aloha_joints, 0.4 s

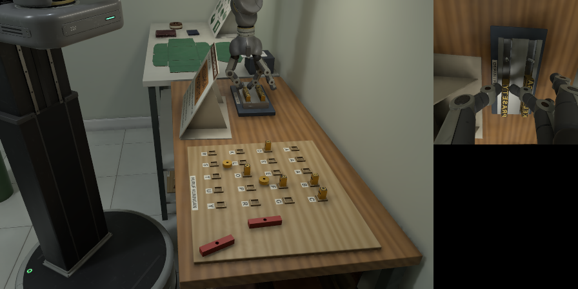R joints -50 58 8 91 -24 34 27, 394 488 895, 2 2 -100, 85 52 3, 14, tips 0 -20 175, 30 98 176, 0 17 178, -30 98 176. Torso joints 934. Base. Camera 842 -622 1372, -38 76 -53, 89 45 0
[-0.871, 1.021, 0.141, 1.595, -0.415, 0.596, 0.470, 0.09, 0.000, -0.020, 0.175, 0.030, 0.098, 0.176, 0.000, 0.017, 0.178, -0.030, 0.098, 0.176, 0.934, 0.000, 0.000, 0.000]

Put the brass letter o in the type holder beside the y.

[-0.755, 0.923, 0.149, 1.732, -0.415, 0.560, 0.393, 0.18, 0.000, -0.026, 0.175, 0.030, 0.119, 0.162, 0.000, 0.024, 0.178, -0.030, 0.120, 0.162, 0.934, 0.000, 0.000, 0.000]
